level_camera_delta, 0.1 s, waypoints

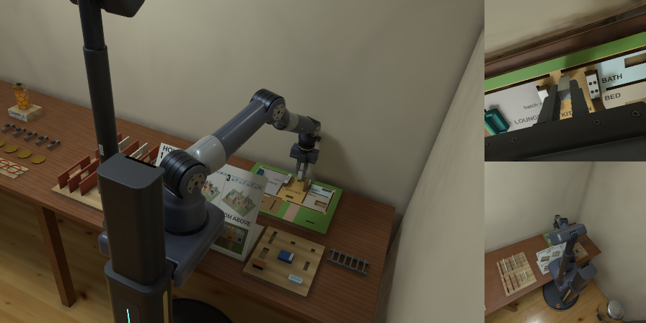R 331 1007 1381, 0 100 0, 91 0 -41, 17. Base. Camera 1062, 5 57 82, 100 -8 0

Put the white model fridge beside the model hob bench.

R500509500500500501483 B501501500
